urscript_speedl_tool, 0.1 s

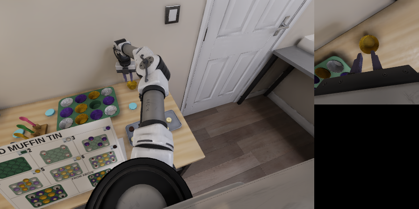R -184 583 662, 0 100 0, 100 0 8, 25. Base. Head -16 52. Camera 669, 0 79 61, 100 0 0

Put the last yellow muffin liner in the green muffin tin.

speedl(in_tool([0.027, 0.024, 0.064, 0.00, 0.00, 0.00]), a=5)
rq_move(196)
set_base([0.000, 0.000, 0.00])
set_head([0.00, 0.00])
